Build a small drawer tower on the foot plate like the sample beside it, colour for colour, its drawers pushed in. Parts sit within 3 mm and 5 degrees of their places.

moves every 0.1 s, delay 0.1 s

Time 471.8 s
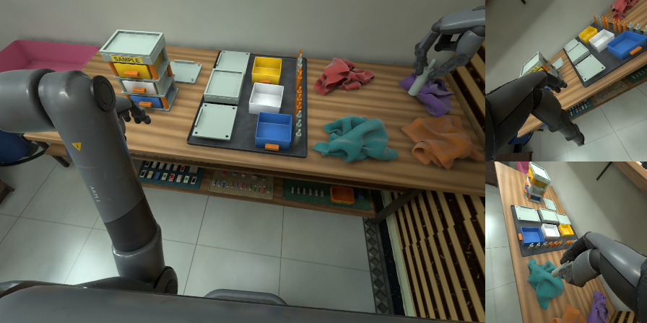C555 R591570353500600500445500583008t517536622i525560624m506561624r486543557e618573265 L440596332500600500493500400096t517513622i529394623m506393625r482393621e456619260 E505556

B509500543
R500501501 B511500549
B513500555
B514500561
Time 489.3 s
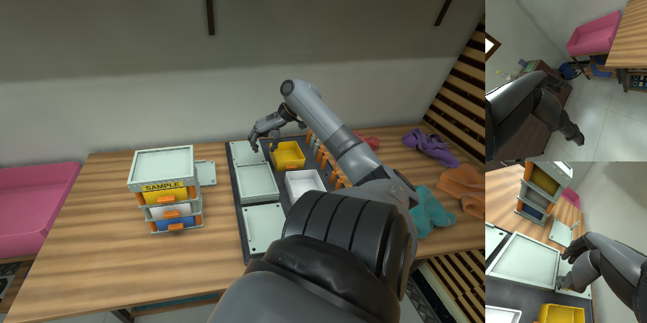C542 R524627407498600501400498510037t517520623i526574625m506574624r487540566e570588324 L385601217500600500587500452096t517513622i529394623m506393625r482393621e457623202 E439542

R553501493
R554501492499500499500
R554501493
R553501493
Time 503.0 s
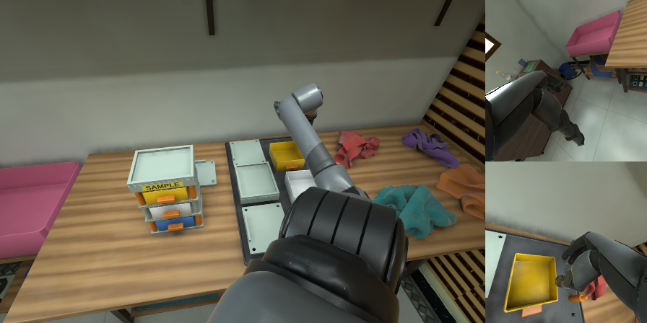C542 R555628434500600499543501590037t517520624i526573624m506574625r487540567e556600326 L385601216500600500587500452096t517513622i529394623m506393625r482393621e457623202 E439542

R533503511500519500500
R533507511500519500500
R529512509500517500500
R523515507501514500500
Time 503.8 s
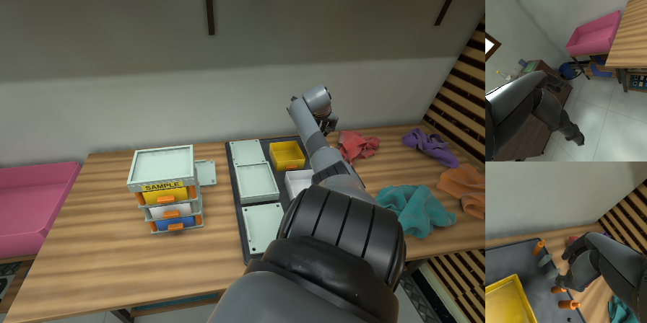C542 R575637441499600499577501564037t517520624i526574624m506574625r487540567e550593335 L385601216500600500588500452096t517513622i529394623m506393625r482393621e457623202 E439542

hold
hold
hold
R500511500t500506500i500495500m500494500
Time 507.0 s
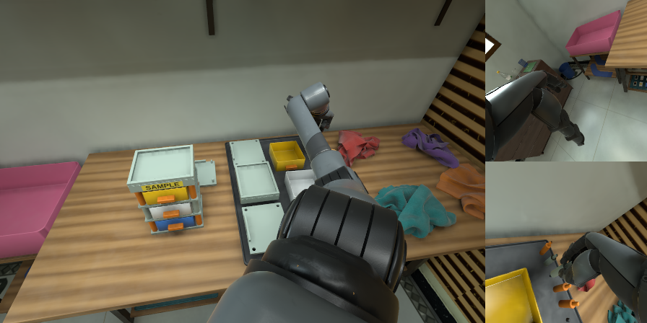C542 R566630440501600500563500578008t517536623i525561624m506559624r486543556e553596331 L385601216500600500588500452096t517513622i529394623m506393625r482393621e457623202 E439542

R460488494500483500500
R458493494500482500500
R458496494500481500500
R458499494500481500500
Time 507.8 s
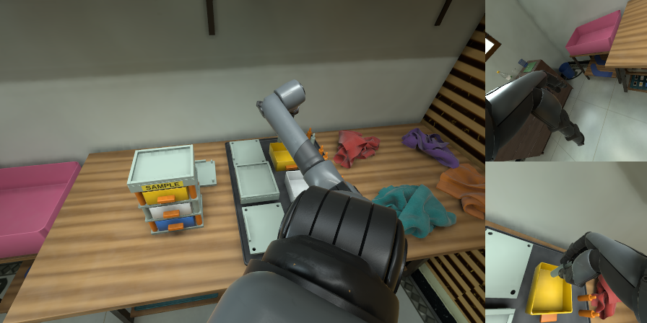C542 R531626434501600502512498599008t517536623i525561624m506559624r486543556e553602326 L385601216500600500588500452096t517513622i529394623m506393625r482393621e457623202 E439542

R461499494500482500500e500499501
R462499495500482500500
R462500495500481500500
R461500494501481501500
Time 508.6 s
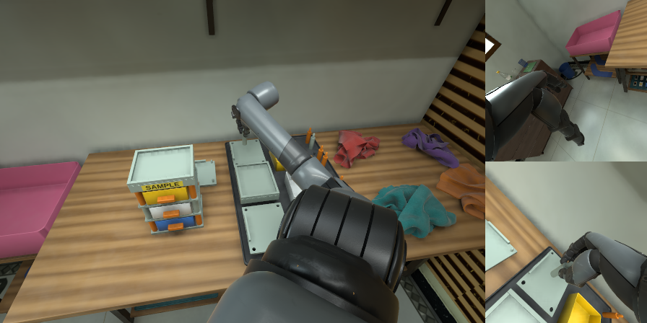C542 R496626429500600503456497590008t517536623i525561624m506559624r486543556e548600330 L385601216500600500588500452096t517513622i529394623m506393625r482393621e457623202 E439542

R458503494500482501500
R458505494500482501500
R459510494501482501500
R462516494501483500500
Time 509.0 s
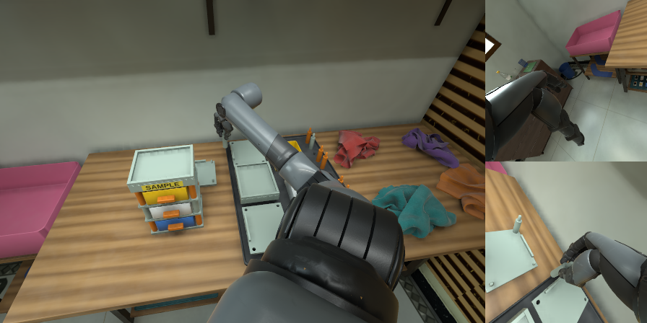C542 R478628427498600503433496574008t517536623i525561624m506559624r486543556e542599334 L385601216500600500588500452096t517513622i529394623m506393625r482393621e457623202 E439542

R471522495500485500500
R480526497500487501500
R489523499500491501500
R496516499500495501500
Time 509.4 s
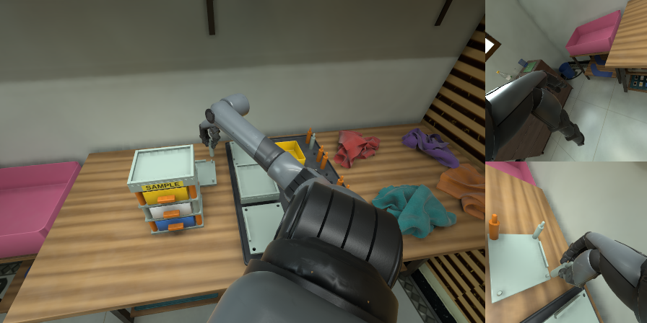C542 R468638425498600503420496560008t517536623i525561624m506559624r486543556e536599335 L385601216500600500588500452096t517513622i529394623m506393625r482393621e457623202 E439542

R499507500
R500502500501499500500
hold
R501500499500500500500
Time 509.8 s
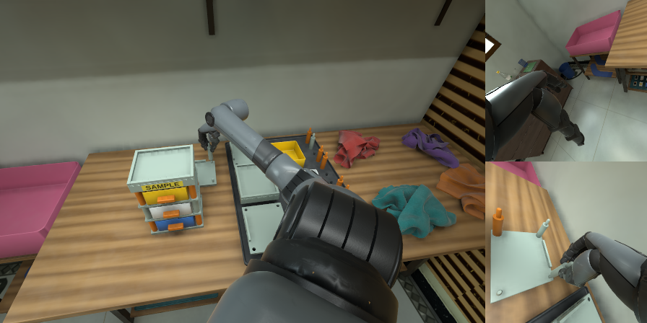C542 R467640425497600504419495558008t517536623i525561624m506559624r486543556e536600335 L385601216500600500588500452096t517513622i529394623m506393625r482393621e457623202 E439542

hold
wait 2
R500500500t503526489i499484493
R501502500
R501504499
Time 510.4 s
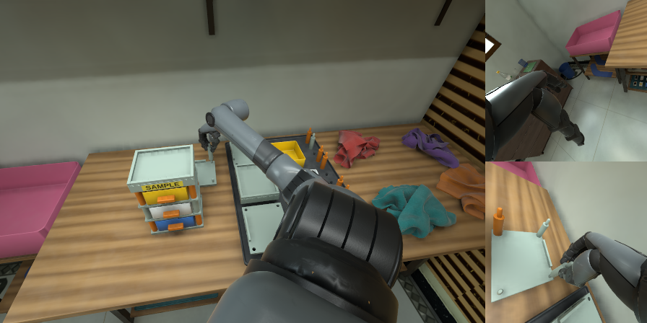C542 R468641425497600504419495558008t517536623i525561624m506559624r486543556e536600335 L385601216500600500588500452096t517513622i529394623m506393625r482393621e457623202 E439542

R501505499
R500505500
R500505500
R499505500
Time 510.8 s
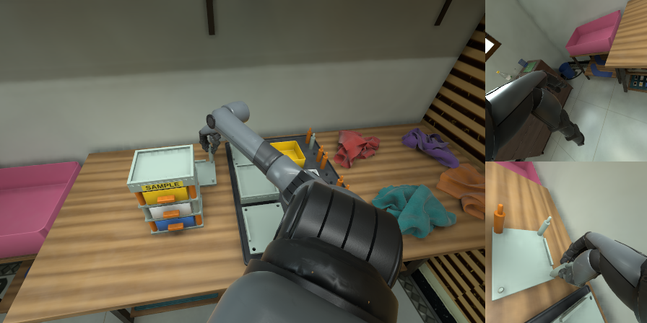C542 R468643425497600503419495558008t517535623i525560624m506559624r486543556e536600335 L385601216500600500588500452096t517513622i529394623m506393625r482393621e457623202 E439542

R500506500
R500506500
R500506500
R500504500
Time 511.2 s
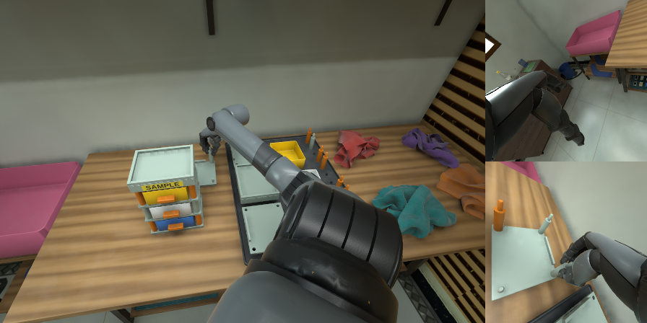C542 R468645425497600503419496558008t517536623i525560624m506559624r486543556e535601334 L385601216500600500588500452096t517513622i529394623m506393625r482393621e457623202 E439542

hold
hold
hold
Rt501514495i499492497m500493497
R500501500t499500500i500499500m500499500
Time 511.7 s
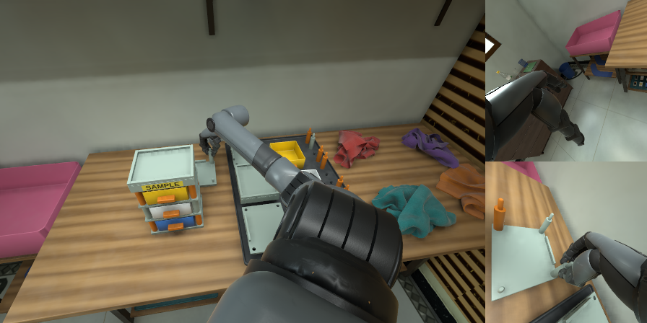C542 R468645425497600504419495558008t517535623i525561624m506559624r486543556e535601335 L385601217500600500588500452096t517513622i529394623m506393625r482393621e457623202 E439542

Rt500499500i500501500m500501500
R501500500t500499500i500502500m500502500
Rt500499500i500502500m500502500
R500497500t500498500i500502500m500503500
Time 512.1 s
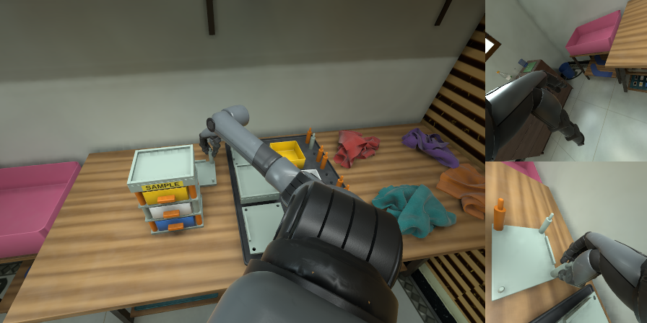C542 R468645425497600503419495558013t517533623i525563624m506562624r486543556e535601334 L385601216500600500588500452096t517513622i529394623m506393625r482393621e457623202 E439542

R499488500t500490500i501509500m500509500r500499504
R500477500t500487500i501513500m500512500r500499505
R503470499i501509500m500509500r500499505
R506468497499500500500i500503500r500499506
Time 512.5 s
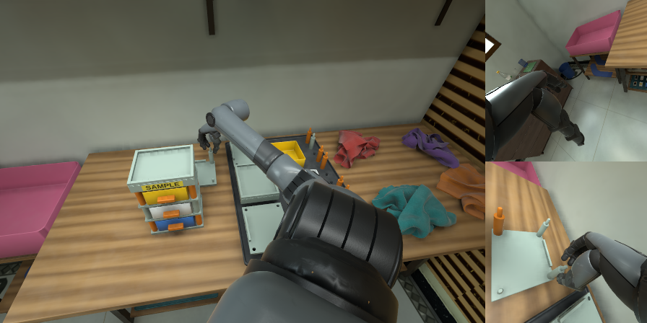C542 R468637425497600504419495558035t517522623i526574624m506573624r487542561e537599335 L385601216500600500588500452096t517513622i529394623m506393625r482393621e457623202 E439542

R515473495r500499505
R525480492r500499504
R536487489
R544492486r500500501
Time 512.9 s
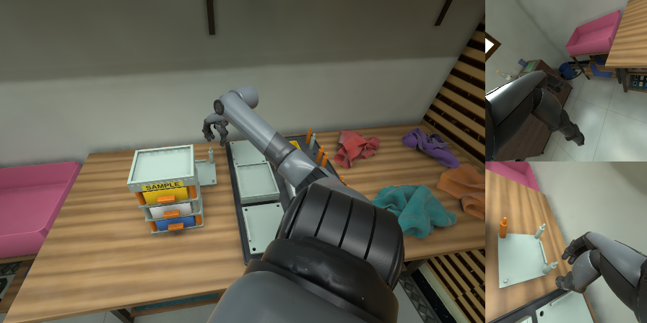C542 R479628421497600503419496558038t516520623i526573624m506573624r487540566e546598333 L385601216500600500588500452096t517513622i529394623m506393625r482393621e457623202 E439542

R547497484499500499500r500500501
R548500484
R549502484
R550503485
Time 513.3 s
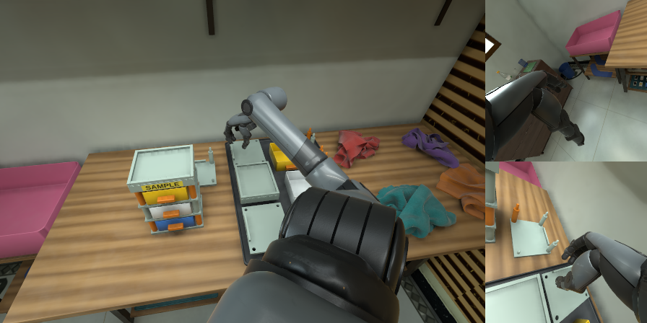C542 R500627415498600503419496559038t516519623i526573624m506573624r487540567e560599323 L385601216500600500588500452096t517513622i529394623m506393625r482393621e457623202 E439542

R550503485499499499500
R549503484498499499500
R549503484
R550503485
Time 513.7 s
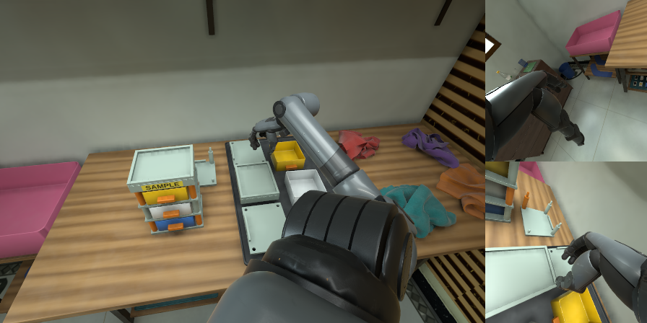C542 R522628408498600502419498558038t516519623i526573624m506573624r487540567e570599313 L385601216500600500588500452096t517513622i529394623m506393625r482393621e457623202 E439542

R549503485499500499500
R549503485
R549503484
R550503484499500499500
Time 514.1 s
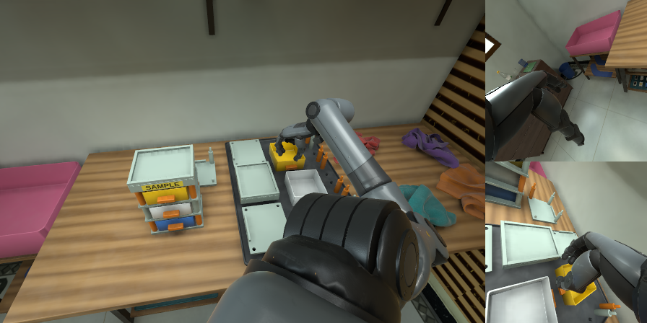C542 R544630401499600501419498558038t516519623i526573624m506573624r487540567e577598303 L385601216500600500588500452096t517513622i529394623m506393625r482393621e457623202 E439542

R550503485
R550503485
R549503484499500500500
R548503484
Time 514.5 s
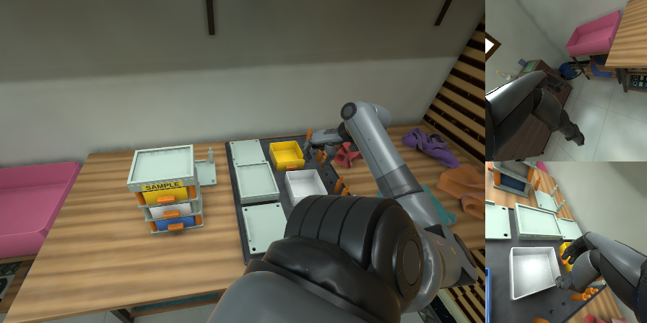C542 R566631394499600500419499558038t516519623i526573624m506573624r487540567e582595296 L385601216500600500588500452096t517513622i529394623m506393625r482393621e457623202 E439542

R544506486499500499500
R538509488
R525511492
R513512496
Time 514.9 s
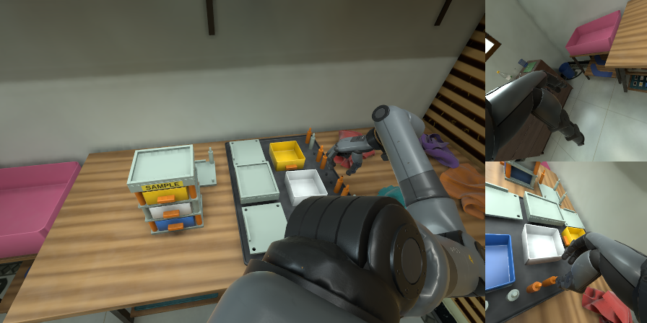C542 R582634389500600500419500558038t516519623i526573624m506573624r487540567e584593293 L385601216500600500588500452096t517513622i529394623m506393625r482393621e457623202 E439542

R505508499
hold
hold
hold
hold
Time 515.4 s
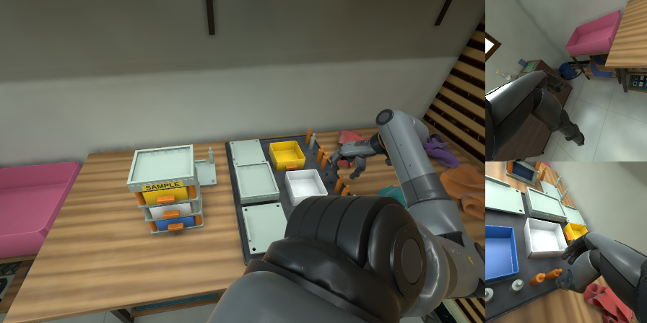C542 R583637389500600499419500558038t516519623i526573624m506573624r487540567e584594293 L385601216500600500588500452096t517513622i529394623m506393625r482393621e457623202 E439542

R500511500t500505500i500496500m500495500
R500522500t500510500i499490500m500489500
R500524500t500511500i499489500m500489500
R501521500t500510500i499489500m500488500
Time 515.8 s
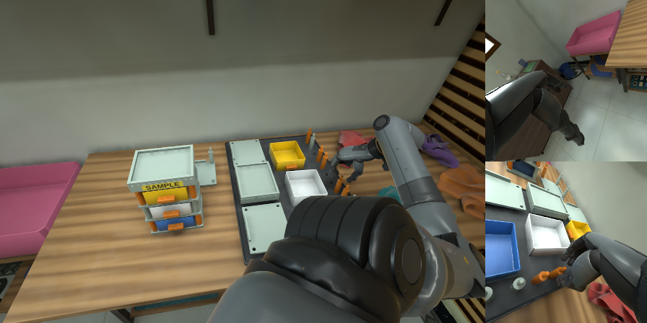C542 R583644389500600499419500558021t516527623i525565624m506565624r487540567e582596293 L385601216500600500588500452096t517513622i529394623m506393625r482393621e457623202 E439542

R501513500t500509500i500496500m500495500
R500507500t500504500i500496500m500495500
Rt501503499i500498499m500498499
Rt502515494i499491497m500492496r500500497
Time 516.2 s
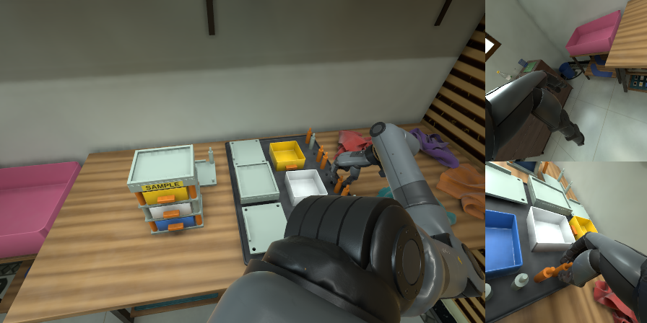C542 R584647389500600500419500558012t516532624i525561625m506559625r487540567e581597294 L385601217500600500588500452096t517513622i529394623m506393625r482393621e457623202 E439542

Rt504527488i499485494m500487493
Rt504530486i499484494m500486493r500500497
R500497499t504530487i499483494m500485493r500500497
R500493499t504529487i499482493r500500497
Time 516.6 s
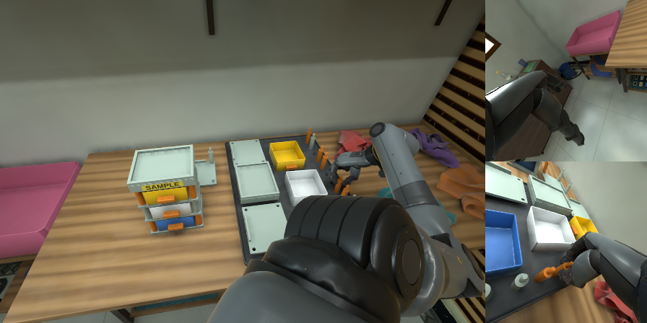C542 R583647389500600499419500558008t517535622i525560624m506558624r487540563e581597293 L385601216500600500588500452096t517513622i529394623m506393625r482393621e457623202 E439542

R500490500t504528487m500484492r500500497
R500490500t504528487i499483493m500485492r500500497
Rt504527489i499484494m500486493
R500498500t504525489r500501497
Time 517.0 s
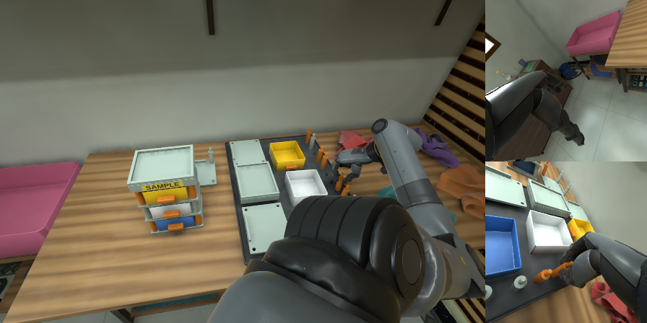C542 R583644389500600499419500558008t517535622i525560624m506558624r487540560e582596293 L385601216500600500588500452096t517513622i529394623m506393625r482393621e457623202 E439542

hold
Rt503524490i499485494m500487494
Rt503523491m500488494r500501499
Rt503522491i499486494
Ri499486495r500501499
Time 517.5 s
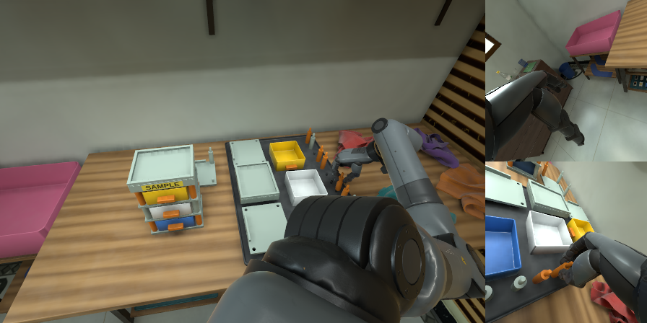C542 R583644389500600499419500558008t517534623i525560624m506558624r487542557e582596293 L385601216500600500588500452096t517513622i529394623m506393625r482393621e457623202 E439542

hold
R500498500
R499488500
R496477500500499500500
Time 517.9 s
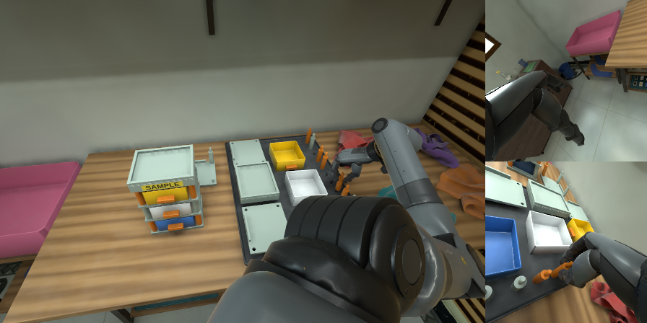C542 R583643389500600499419500558008t517534622i525560625m506558624r486543556e582595293 L385601216500600500588500452096t517513622i529394623m506393625r482393621e457623202 E439542

R489471501
R480470502500498500500
R470474503500498501500
R462481503500498501500
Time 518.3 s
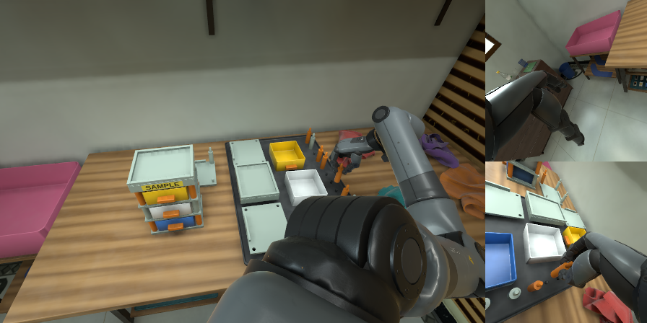C542 R577631390500600500417500556008t517534622i525560625m506558624r486543556e584593293 L385601217500600500588500452096t517513622i529394623m506393625r482393621e457623202 E439542

R454488504500497501500
R449493505500497501500
R446497505501497501500
R446499504501496501500
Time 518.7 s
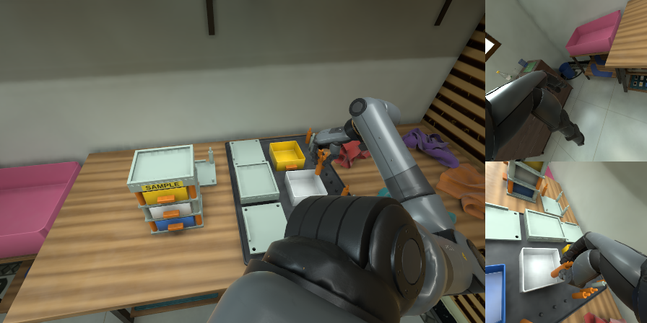C542 R557626391499600500415499553008t517534622i525560625m506558624r486543556e581596296 L385601216500600500588500452096t517513622i529394623m506393625r482393621e457623202 E439542

R446500504500496501500
R446500505500497501500
R446499505501497501500
R446499505501496501500
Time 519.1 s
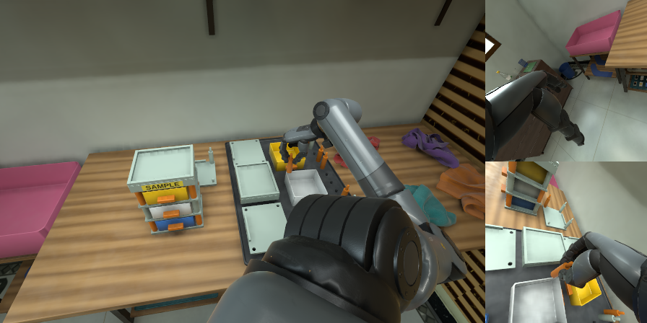C542 R530626394498600501412498548008t517534622i525560625m506558624r486543556e577599302 L385601216500600500588500452096t517513622i529394623m506393625r482393621e457623202 E439542

R446500505500496501500
R446499505501497501500
R446499505501497501500
R446500505500497501500
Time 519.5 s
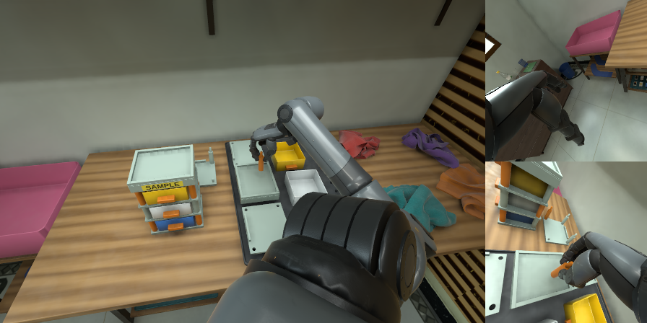C542 R509626395497600501410497544008t517534622i525560625m506558624r486543556e570600311 L385601216499600500588500452096t517513622i529394623m506393625r482393621e457623202 E439542

R446502505500497501500
R447505505501497501500
R452510504501497502500
R458515504
